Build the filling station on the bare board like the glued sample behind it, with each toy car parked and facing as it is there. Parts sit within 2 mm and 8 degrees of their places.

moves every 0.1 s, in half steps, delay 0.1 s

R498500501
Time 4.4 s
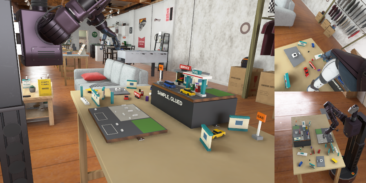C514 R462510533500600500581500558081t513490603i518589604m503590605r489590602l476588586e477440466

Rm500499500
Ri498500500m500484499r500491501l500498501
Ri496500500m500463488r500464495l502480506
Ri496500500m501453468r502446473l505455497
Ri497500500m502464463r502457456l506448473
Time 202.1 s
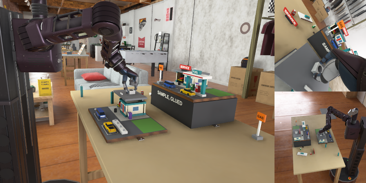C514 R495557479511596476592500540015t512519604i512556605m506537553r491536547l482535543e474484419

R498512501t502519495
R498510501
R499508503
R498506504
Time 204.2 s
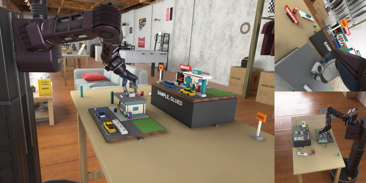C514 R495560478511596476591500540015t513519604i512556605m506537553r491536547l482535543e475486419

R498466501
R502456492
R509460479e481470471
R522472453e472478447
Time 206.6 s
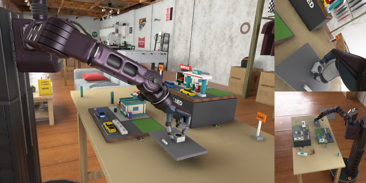C514 R534572393511596476591500540015t513519604i512556605m506537553r491536547l482535543e450500383

R498502504
hold
hold
hold
hold
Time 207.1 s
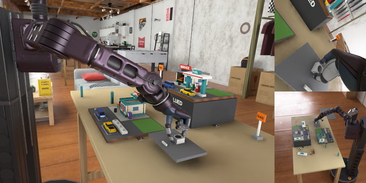C514 R534573393511596476591500540015t513519604i512556605m506537553r491536547l482535543e450500383

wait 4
R498502504
R498508504
R499512503
R498512501
R499510503
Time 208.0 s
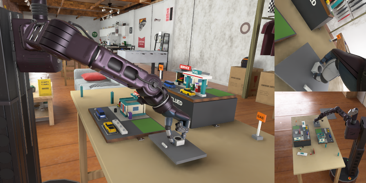C514 R535575393511596476591500540015t513519604i512556605m506537553r491536547l482535543e451501384

R498508504
R498510504
R497510502
R497510502
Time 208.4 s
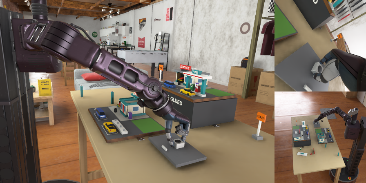C514 R535577394511596476591500540015t513519604i512556605m506537553r491536547l482535543e452502384

R497506502
R497506502
R497504502i503483495
hold
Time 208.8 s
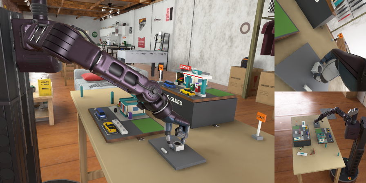C514 R534579393511596476591500540015t513519604i512556605m506537553r491536547l482535543e452503385

R498502504
hold
R498498501
R498498501
hold
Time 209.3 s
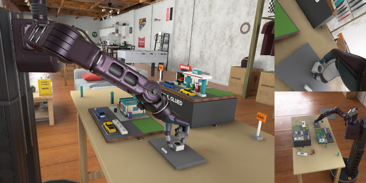C514 R534579394511596476591500540015t513520604i513557606m506537553r491536547l482535543e452503385

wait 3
Rt501513497i502487497
Rt500504499i500496499
Rt500499500i500501500
Rt500497500i500503500
Rt500495500i500506500
Rt500492500i500509500m500499504r500500501l500499501
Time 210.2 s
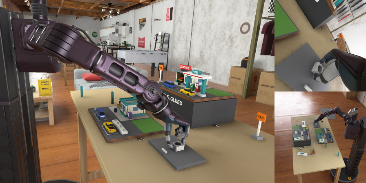C514 R535579393511596476591500540018t512517604i513559606m506537553r491536547l482535543e452503385

Rt500496500i500507499m500500505r500498505l500498504
Ri500503499m500500505r500499504l500499503
R498496504t500501500m500500505r500498504l501499505
R498486504i500499500m500500504r500499504
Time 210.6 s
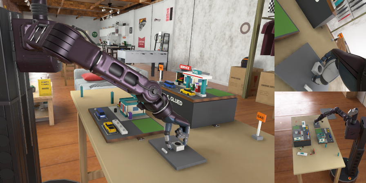C514 R535579393511596476591500540027t512512604i513566605m506537558r491534551l481534546e452503385

R498476501r500499504l501499503
R498472501r500500503
R498474501m500500501l500500501
hold
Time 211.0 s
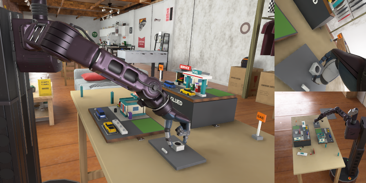C514 R535576393511596476591500540026t512513604i513566605m506537562r492533555l482533549e451502384

R499492503
hold
hold
R498494504t500501500i500499500
R495474507500498500500t500505500i500495500
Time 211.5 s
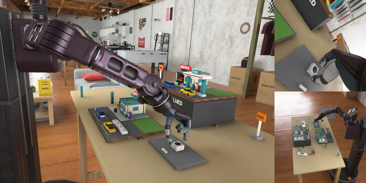C514 R535574393511596476591500540026t512513604i513565605m506537562r492533555l482533550e451501384

R491450512500496500500
R482432529501488502500t500505500i500496500
R474428547504480502500t500504500i500496500
R464436566504468502500t500504500
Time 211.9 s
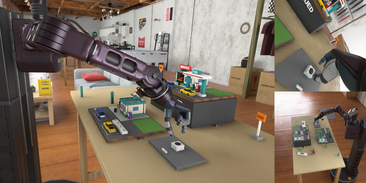C514 R533566396511597477590500543019t513517604i513561605m506537562r492533555l482533550e448499382

R458454577505462504500t500504499i500496499
R457470582506456506500t500502500i500499500
R456482585506456506500t501505499i501495499m500500499r500500499e497490499
R456488585507454505500t500498501i500502501m499500500r500501500
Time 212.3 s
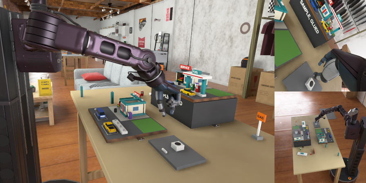C514 R526557409514597482578501563013t513522604i513557605m506537562r492533555l482533550e444496379

R455494586506454506500t500505499i500495499m500500499r500500499
R455498586507454508500t499498501i499502501m500500501r500500501
R455498588505454509500t500499500
R457500587505454509500
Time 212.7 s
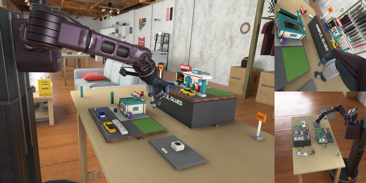C514 R518555426514598490555500584009t513524604i513555605m505537562r492534555l482533550e445495379

R457498587504454507500
R456500585502456508500t500499500e529496523
R455500586502456508500
R457500587502456508500
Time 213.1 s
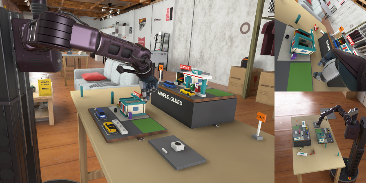C514 R510555442511599497527500596013t513521604i512558606m506537563r492534556l482533550e450496383

R457498587502454508500
R457498587500454509500
R456500585499456507500e546500548
R457500587499456507500e547498554
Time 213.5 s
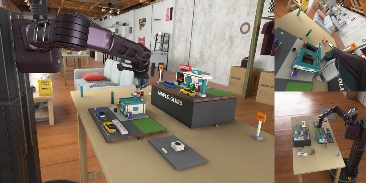C514 R502555459507600500497500600013t513521604i512558606m506537563r492534556l482533550e458496390

R456502585499458507500e548502560
R458502584498462508500e544502560
R460504576499468505500e536500555
R469506559499480503500e527506544
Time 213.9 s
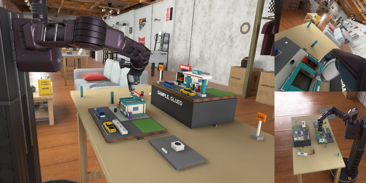C514 R494555475501600501470500595013t513521604i512558606m506537563r492534556l482533550e467496401

R478506542501490502500e517504530
R484506525e508504514
R490506515500498500500
hold
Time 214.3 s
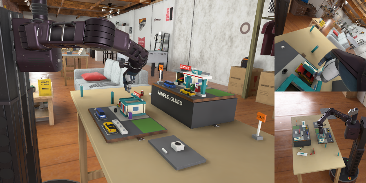C514 R490557484500600500460500592013t513521604i512558606m506537563r492534556l482533550e471496408

R499500505
hold
hold
R497498502
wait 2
R496506500501500490500t500489500i500511500
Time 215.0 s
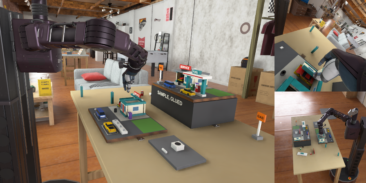C514 R489557485500600500460500592013t513521604i512558606m506537563r492534556l482533550e471497409

R491512500505500481500t500484500i500516500
R488516500508500474500
R487514501510500473500
R487514501508500474500
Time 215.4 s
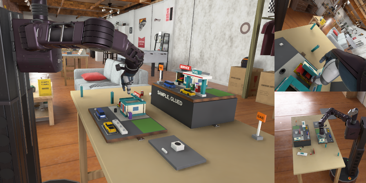C514 R489559485510599503460501592033t513508605i512571606m505537563r492534556l482533550e470497406

R489514501508500477500
R492518502
R497524502503500494500
R498530501e502512503
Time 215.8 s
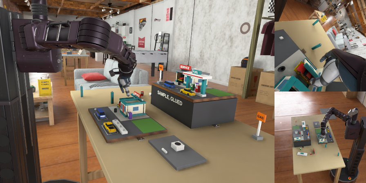C514 R487562485524597508460502592037t513505604i512573606m505537563r492534556l482533550e468497403

R498532501e505512504
R498530501e503512505
R498530501
R498526501
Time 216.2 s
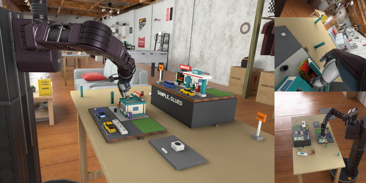C514 R487568485525597509460502592037t513505604i512573606m505537563r492534556l482533550e468499403

R498520501
R498512501
R499508503
hold
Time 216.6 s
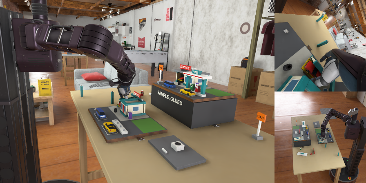C514 R487572485525597509460502592037t513505604i512573606m505537563r492534556l482533550e469502404

hold
hold
R497498502
hold
hold
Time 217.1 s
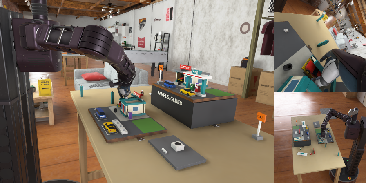C514 R487573485525597509460502592037t513505604i512573606m505537563r492534556l482533550e469502404

R496500505
R495500507
R495502507
R497500506
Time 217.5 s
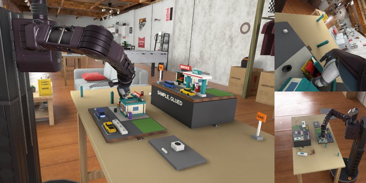C514 R487573486525597509460502592038t512505604i512573606m505537563r492534556l482533550e469502405

hold
R498500504
hold
hold
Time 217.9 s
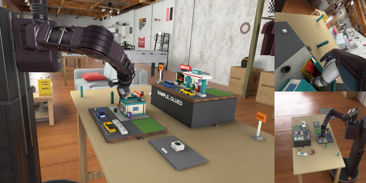C514 R487573486525597509460502592038t513505604i512573606m505537563r492534556l482533550e469502405

hold
hold
hold
R498500501
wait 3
R499496498
R502492496
R504484495
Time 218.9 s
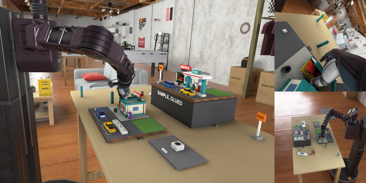C514 R487573486525597509460502592038t513505604i512573606m505537563r492534556l482533550e469502405

R503480498
R504478500501500502500
R504480500504500502500
R504486500
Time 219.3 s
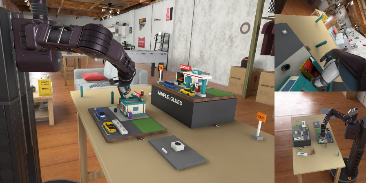C514 R488570485524597509460502592038t513505604i512573606m505537563r492534556l482533550e469501404

hold
hold
hold
Rt500513500i500490500
hold
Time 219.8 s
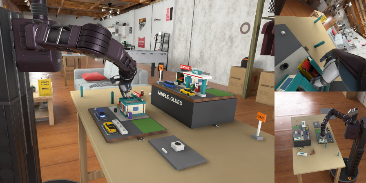C514 R488568485524597510460500592038t513505604i512573606m505537563r492534556l482533550e468501403

R499500503t500512500i500490500
Rt500509500i500488500
Rt500507500i500494500
Rt500502500i500494500
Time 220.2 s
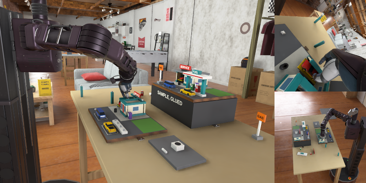C514 R488568485524597510460500592018t513519605i512561606m505537563r492534556l482533550e468501403

Rt500503500
Rt500503499i501492498m500500499r500500499
Rt500502500i500499500m499500500
hold
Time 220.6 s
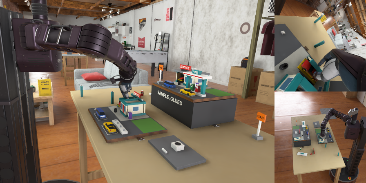C514 R488568485524597510460500592010t513523604i513554605m506537562r492534556l482533550e468501403

R498498504
R499498505i500501500
R497498506
R496498509
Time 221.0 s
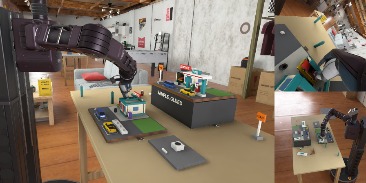C514 R488568486524597510460500592009t513524605i513555606m505537563r492534555l482533550e468501403

R494496510
R494494513
R493492516
R491492517e509488511
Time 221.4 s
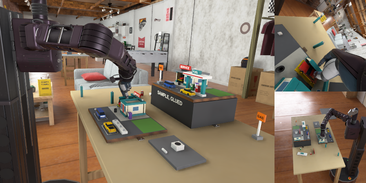C514 R488567487524597510460500592009t513524605i513554606m505537563r492534555l482533550e469501404

R491492517
R491494517
R491496517
R491496517
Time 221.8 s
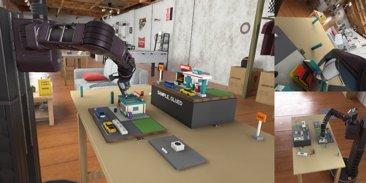C514 R486566490524597510460500592009t513524605i513554606m505537563r492534555l482533550e470499407

R493496516
R493496516
R494498513
R493498511
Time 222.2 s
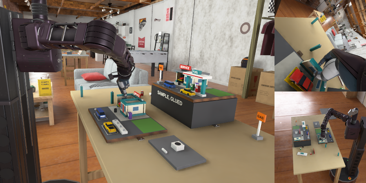C514 R485565493524597510460500592009t513524605i513555606m505537563r492534555l482533550e471498409

hold
hold
hold
R499500503t500495500i500506500
Rt500483500i500518500
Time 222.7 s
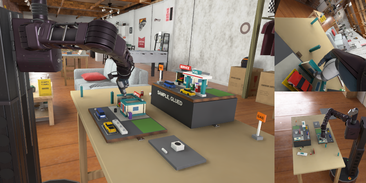C514 R485565494524597510460500592009t513524605i513555606m505537563r492534555l482533550e472498410

Rt500480500i500520500
hold
Rm501500500
hold
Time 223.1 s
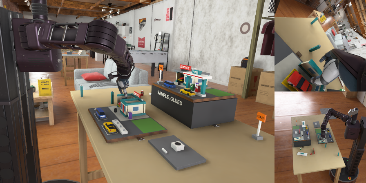C514 R485565494524597510460500592037t513506605i513574606m505537563r492534555l482533550e472498410

hold
hold
R497500502
R495500503501498502500
R495500503503498501500
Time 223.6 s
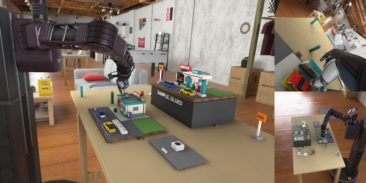C514 R485565494524597510460500592041t512503605i513575606m506537563r492534555l482533550e472498410

R496500505503498501500
R496502505503500501500
R494502506504500502500
R493502504504500502500
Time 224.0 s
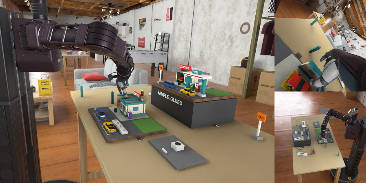C514 R484566495522597513459498591041t512503605i513575606m506537563r492534555l482533550e472499410

R495502503505498501500
R495502503
R494502506504498502500
R494502506504498502500
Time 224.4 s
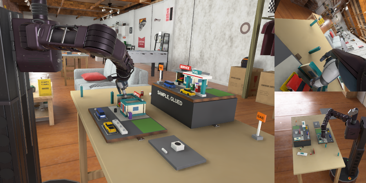C514 R483566495521596516459494591041t512503605i513575606m506537563r492534555l482533550e471501409

R494502506
R495502503504500500500
R493502504504500500500
R496502505504498502500
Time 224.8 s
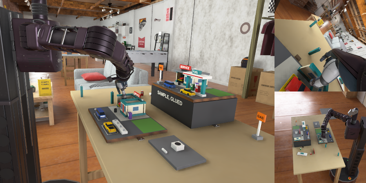C514 R483567496520596518458491590041t512503605i513575606m506537563r492534555l482533550e471502408

R496508505
R498516504
R497522502
R498520501
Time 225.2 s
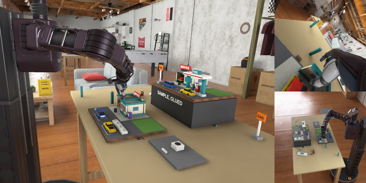C514 R482569496519596520457490590041t512503605i513575606m506537563r492534555l482533550e471504408

R498516501
R498510501
hold
hold
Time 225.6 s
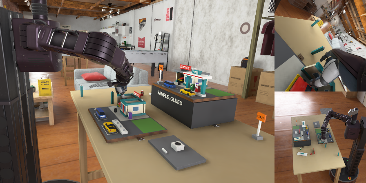C514 R482572496519596520457490590041t512503605i513575606m506537563r492534555l482533550e471507409

hold
R500500500
R501500497
hold
R499500498
hold
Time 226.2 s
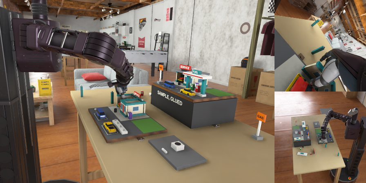C514 R482572496519596520457490590040t513503605i513575606m506537563r492534555l482533550e471507408

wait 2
R498498504
R497492506e503486501
R497476506
R498458504
